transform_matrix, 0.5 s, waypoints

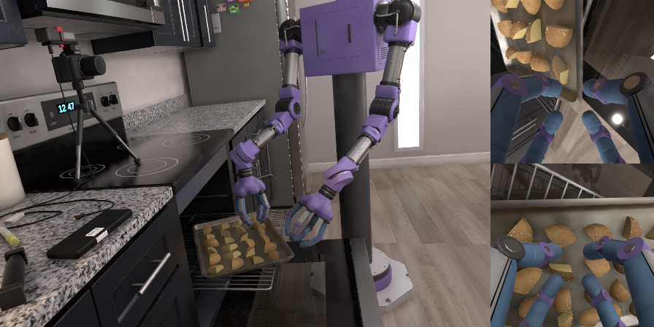R 600 -153 78, 12 18 -98, 98 12 14, 46, tips 0 -32 179, 33 0 179, 0 33 179, -33 0 179. L 639 75 71, 56 -38 -73, -83 -23 -51, 45, tips 0 33 179, 32 0 179, 0 -32 179, -32 0 179. Camera 1641 785 712, -71 -65 -27, -64 76 -12
right matrix: -0.145 0.983 0.116 0.600 0.975 0.122 0.185 -0.153 0.167 0.140 -0.976 0.078; gripper: 0.046; thumb: 0.000 -0.032 0.179; index: 0.033 0.000 0.179; middle: 0.000 0.033 0.179; ring: -0.033 0.000 0.179
left matrix: -0.027 -0.826 0.563 0.639 -0.894 -0.232 -0.382 0.075 0.446 -0.514 -0.733 0.071; gripper: 0.045; thumb: 0.000 0.033 0.179; index: 0.032 0.000 0.179; middle: 0.000 -0.032 0.179; ring: -0.032 0.000 0.179

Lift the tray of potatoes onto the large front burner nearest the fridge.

right matrix: -0.143 0.986 0.087 0.604 0.978 0.127 0.164 -0.152 0.150 0.108 -0.983 0.076
left matrix: -0.009 -0.841 0.541 0.653 -0.886 -0.244 -0.394 0.062 0.463 -0.483 -0.743 0.033; gripper: 0.046
